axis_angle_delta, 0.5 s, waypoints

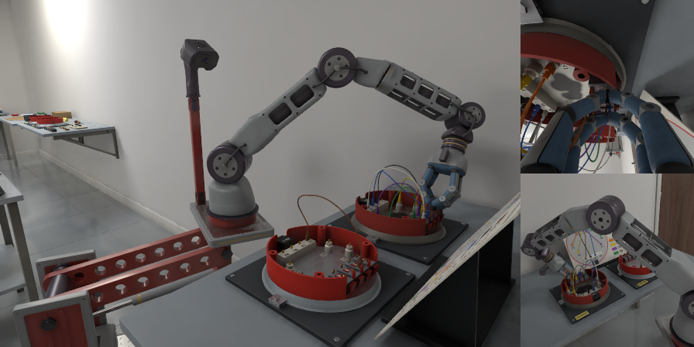R 762 -399 81, -51 -19 -84, 35 -94 0, 0, tips 18 -6 147, 18 8 145, -18 8 147, -18 -7 146. Base. Camera 23 -1037 414, 34 90 -27, 93 -36 -2

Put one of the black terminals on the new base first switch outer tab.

position: -0.6 0.9 10.5; rotation: 0.37 -0.93 0.00 16.9; thumb: 0.1 4.5 -3.7; index: 0.0 -5.1 -4.9; middle: 0.0 0.0 0.0; ring: 0.0 0.0 0.0
base: 0.0 0.0 0.0
